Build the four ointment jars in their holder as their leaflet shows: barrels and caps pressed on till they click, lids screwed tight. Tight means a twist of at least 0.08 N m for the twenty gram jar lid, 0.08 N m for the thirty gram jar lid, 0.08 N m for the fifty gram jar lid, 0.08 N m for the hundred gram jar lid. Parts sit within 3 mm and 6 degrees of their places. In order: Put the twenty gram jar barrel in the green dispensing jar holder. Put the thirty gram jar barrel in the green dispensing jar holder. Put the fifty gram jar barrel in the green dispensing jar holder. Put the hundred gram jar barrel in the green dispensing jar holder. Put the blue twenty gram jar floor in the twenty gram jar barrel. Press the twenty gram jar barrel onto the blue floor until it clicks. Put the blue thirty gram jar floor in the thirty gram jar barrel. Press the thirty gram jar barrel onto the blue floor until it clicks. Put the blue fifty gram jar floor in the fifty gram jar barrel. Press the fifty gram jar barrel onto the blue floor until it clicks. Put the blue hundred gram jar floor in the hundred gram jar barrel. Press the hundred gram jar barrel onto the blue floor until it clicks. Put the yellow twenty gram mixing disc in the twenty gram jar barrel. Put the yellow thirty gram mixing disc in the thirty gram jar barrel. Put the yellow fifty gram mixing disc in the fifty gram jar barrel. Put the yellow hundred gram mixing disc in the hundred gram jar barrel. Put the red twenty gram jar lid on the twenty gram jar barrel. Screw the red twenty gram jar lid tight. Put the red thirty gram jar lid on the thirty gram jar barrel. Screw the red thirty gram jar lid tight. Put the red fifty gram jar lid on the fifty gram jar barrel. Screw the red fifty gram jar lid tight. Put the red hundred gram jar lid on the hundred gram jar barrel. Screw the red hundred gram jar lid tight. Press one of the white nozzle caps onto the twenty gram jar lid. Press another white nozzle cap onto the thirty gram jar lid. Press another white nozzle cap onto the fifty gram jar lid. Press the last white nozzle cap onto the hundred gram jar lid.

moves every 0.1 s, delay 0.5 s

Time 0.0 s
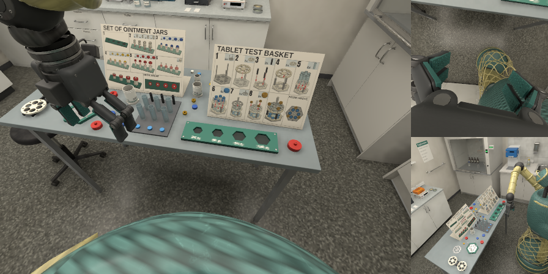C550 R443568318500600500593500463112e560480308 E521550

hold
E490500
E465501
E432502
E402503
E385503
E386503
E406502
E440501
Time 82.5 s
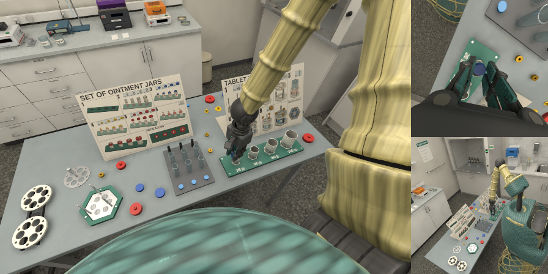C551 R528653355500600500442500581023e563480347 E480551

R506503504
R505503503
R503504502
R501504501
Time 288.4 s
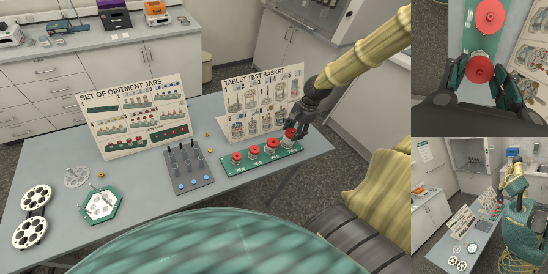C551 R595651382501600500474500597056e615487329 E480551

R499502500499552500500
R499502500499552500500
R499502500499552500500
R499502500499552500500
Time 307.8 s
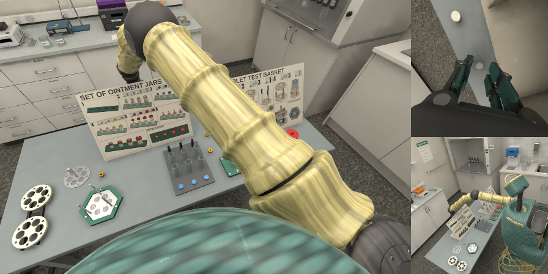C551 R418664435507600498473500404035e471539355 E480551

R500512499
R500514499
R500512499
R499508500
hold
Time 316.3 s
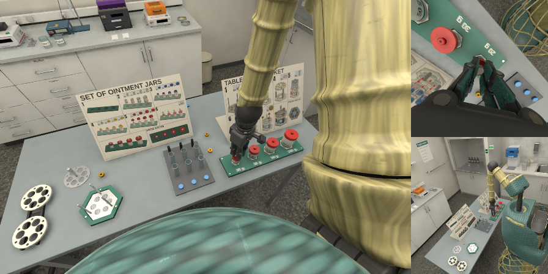C551 R531656358499600498430498429013e535478345 E480551

R499500500500500500500
R500500499
hold
hold
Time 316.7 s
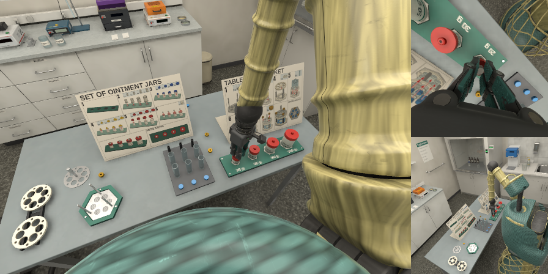C551 R531656358499600498430498429014e535478346 E480551

hold
hold
hold
hold
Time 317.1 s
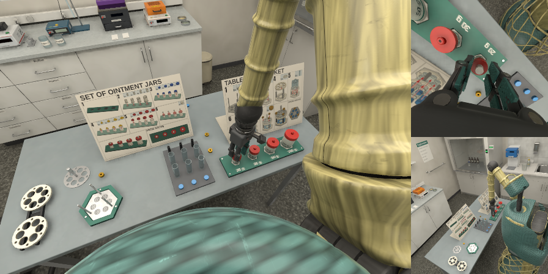C551 R531656358499600498430498429034e535478346 E480551

R500497500
R499493501500499500500
R498485502500498500500
R496477505500497500500
R492469511500494500500e504477474
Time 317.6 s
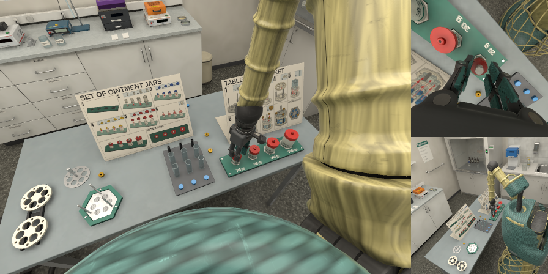C551 R531656357499600498430498429034e535478346 E480551

R488464517500492501500e505476470
R485463523500491501500e501478472
R480465528500489500500e500484477
R476469533499488500500e499490485
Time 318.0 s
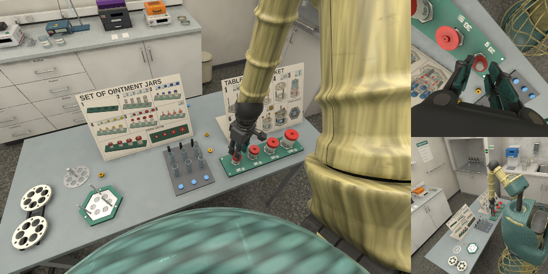C551 R530649359499600498431498427034e535473340 E480551

R474472536499488501500e499495491
R473474537500488501500e500498497
R472476537500488501500e501500502
R472477538500488501500e501503506
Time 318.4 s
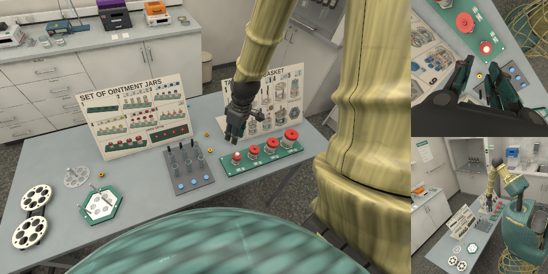C551 R524633369498600498443498418034e536463328 E480551

R471478539501487501500e501506508
R471479539501486501500
R471480539500486501500
R471480539500487501500
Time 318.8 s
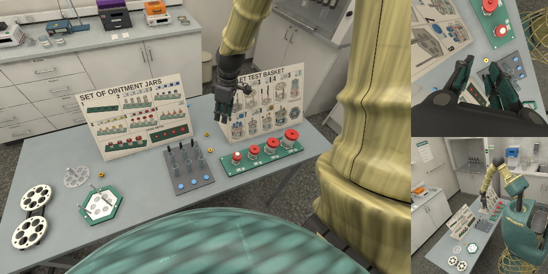C551 R511620387498600497461496408034e535462326 E480551

R471481539500487501500e500512517
R470482539501486501500e501515520
R470483539501486502500
R469486539500486502500
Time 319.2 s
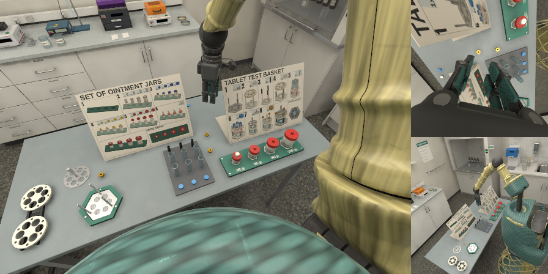C551 R499612402497600496479496402034e535465330 E480551

R468489540501486501500
R466494539501486501500
R466500536501487501500e487530526
R467510532501487501500
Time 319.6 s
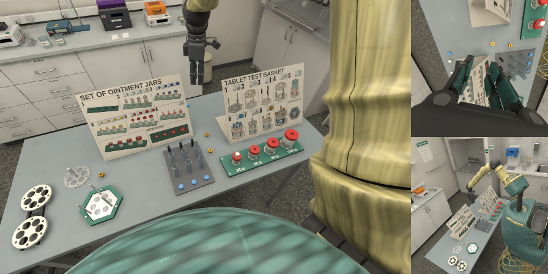C551 R485603422496600496503496400034e534472338 E480551

R469520527501486502500
R470531520501487502500
R471539513501487501500
R474545507501487501500
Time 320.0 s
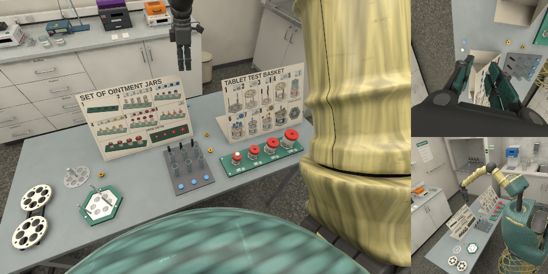C551 R470601439497600495524496403034e528484349 E480551

R478548503501487502500e488534518
R481549501501488502500e491534517
R482550500501488502500e489534515
R483551499501489501500e488534513
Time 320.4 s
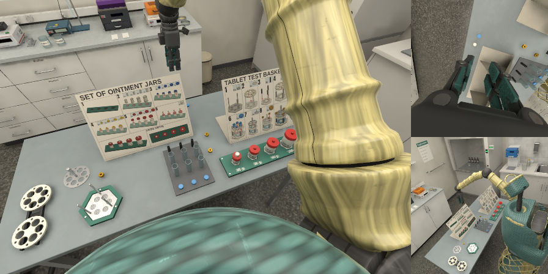C551 R459612446496600494541497409034e520500360 E480551

R484551498501489501500
R487549497501490501500
R491545497501492501500
R494536498501494501500
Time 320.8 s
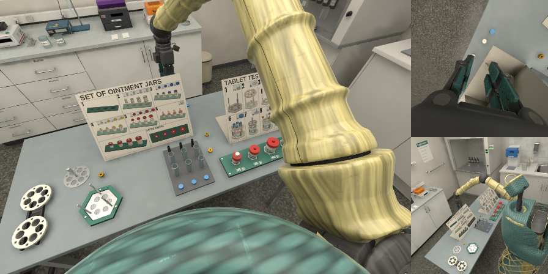C551 R450634448495600494558498418034e514515367 E480551

R496527498501496501500
R497517499501498501500
R499509499
R500503500
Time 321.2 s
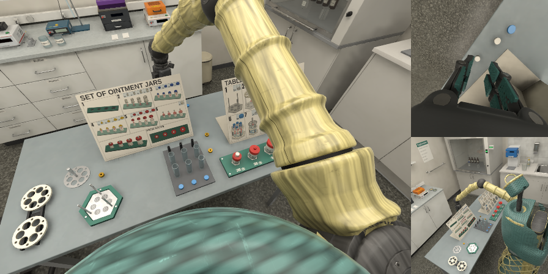C551 R444655447495600494569499428034e509531372 E480551

R500501499500500500500
hold
hold
R500503500
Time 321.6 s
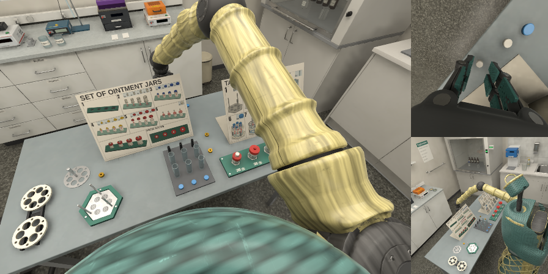C551 R443664447494600494572500430034e508536373 E480551

R500507500
R499511499
R499514499
R500512499e501510503
R500508500
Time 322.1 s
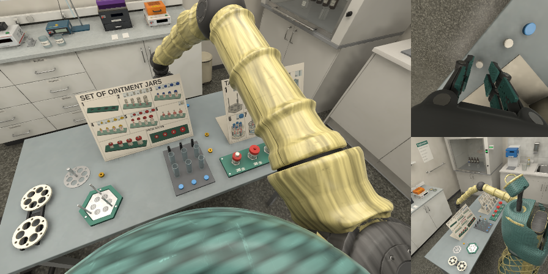C551 R443664447494600494572500430034e508537374 E480551

hold
hold
R499500499500500500466
hold
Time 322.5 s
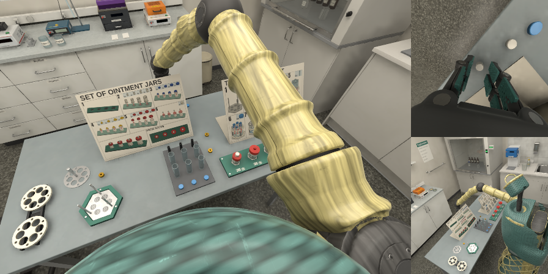C551 R443669447495600494572500430034e507541374 E480551

hold
hold
hold
hold
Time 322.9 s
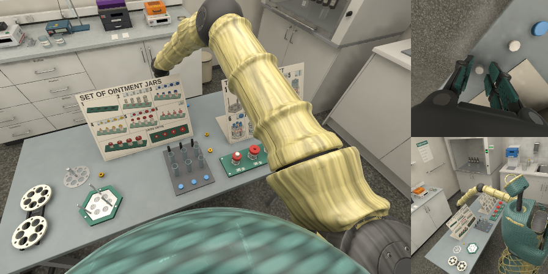C551 R443671447494600494572500430034e507542375 E480551

R500497500
R501492500500499500500
R502484501
R503476503500498500500
R507466506500496500500
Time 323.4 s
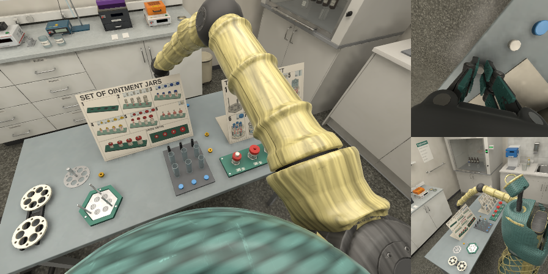C551 R443671447494600494572500430014e507542375 E480551

R511459507500495500500
R514454509500495500500e518474497
R517453508500494499500e520475497
R521453506500493499500
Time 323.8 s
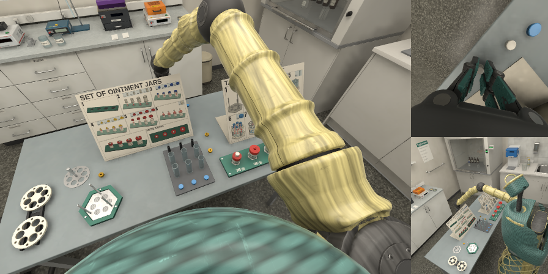C551 R444662448494600494574500432014e509537374 E480551

R524453504499493500500
R526454500499492500500
R528456497500492500500
R530458493500492499500
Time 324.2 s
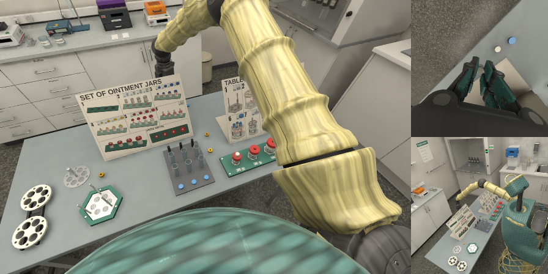C551 R451642451495600495579500439014e516525372 E480551

R531460489499492499500e532469488
R533463484499492499500e536470487
R534468479499492500500
R534475473499492500500
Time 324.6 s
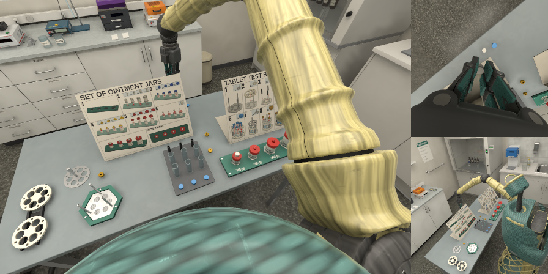C551 R461625451495600494585501448014e527511368 E480551

R533482467499491499500
R532490462499491499500
R532497459499492499500e536479480
R531504458499491500500e536483482
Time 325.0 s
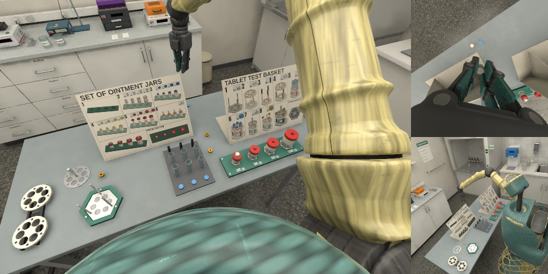C551 R477607443496600494592501460014e542497362 E480551

R531509458499491500500e532485482
R530512458499492499500e530488483
R530513458499492499500e530490484
R532515460499491500500e529492485
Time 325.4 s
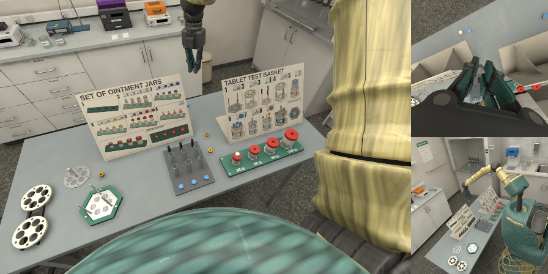C551 R492604426498600494596500473014e558485352 E480551

R534517462499491500500e529495486
R536518465499492499500e529498487
R536518467499492499500e529499488
R536520468500492500500e528500488
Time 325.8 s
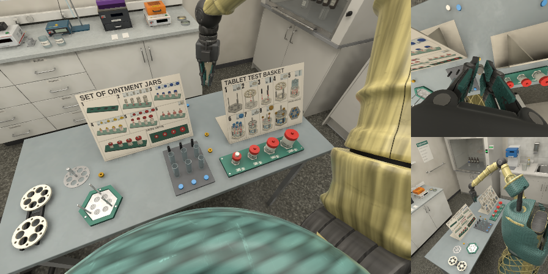C551 R505609408499600493599500486014e572480344 E480551

R537521469500492500500e526501489
R537522471499493499500e524503491
R536524472499493499500
R534527473499493500500
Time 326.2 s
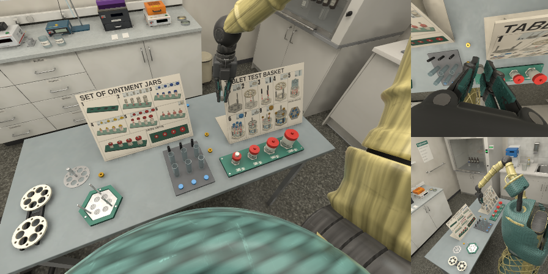C551 R521617393500600493600500499014e585478338 E480551

R532529475500493500500
R528531479500494499500e508508504
R523531483500495499500e503510509
R515527488500496499500e498509511
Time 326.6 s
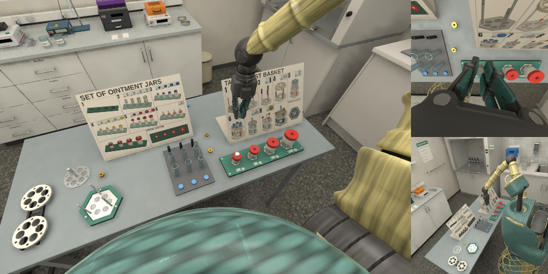C551 R535626382500600493600500509014e596479334 E480551

R509521492500497499500e495507511
R505513496e494505508
R501507498e496503505
R500503499e498501503
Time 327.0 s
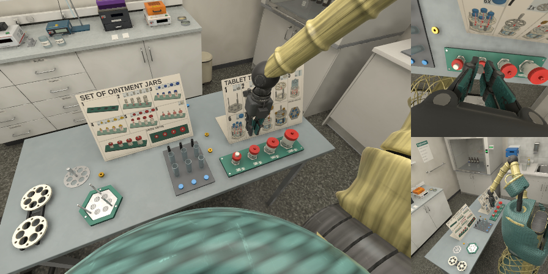C551 R548640372501600492598500518014e601483335 E480551

R500502500e499501502
Re499501501
hold
R499500500
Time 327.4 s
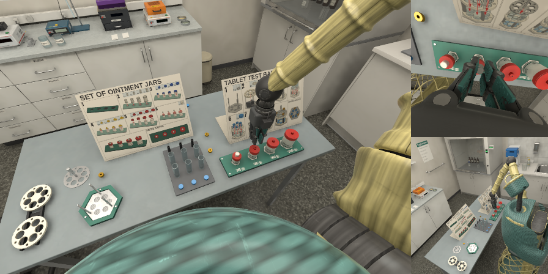C551 R551647370502600492598500521014e599486339 E480551

hold
hold
hold
hold
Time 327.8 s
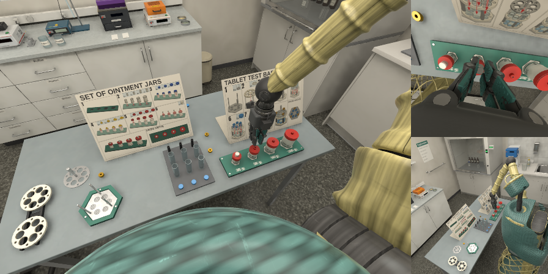C551 R551648370502600492598500521014e599486339 E480551

hold
R499499499
hold
hold
R499500500
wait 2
R500501498
R500502496
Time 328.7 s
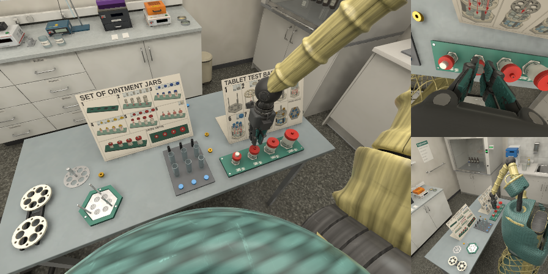C551 R551648370502600493598500521014e598486339 E480551

R500502495
R500502493
R501503492
R501504492
R500504494
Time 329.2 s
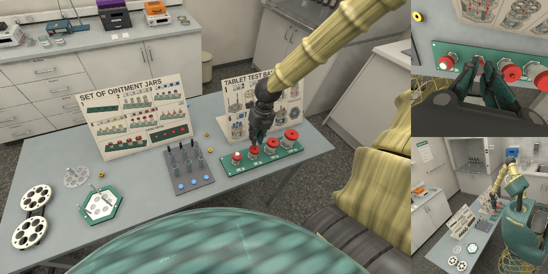C551 R551648369502600492598500521014e598486340 E480551

R500503496
R500503498
R500504499
R500506500
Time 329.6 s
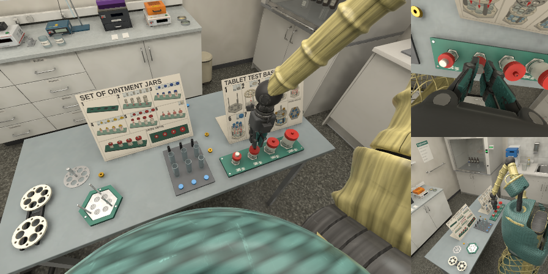C551 R551649367502600493598500521014e596485340 E480551

R500508500
R500510499
R499509499
R500507499
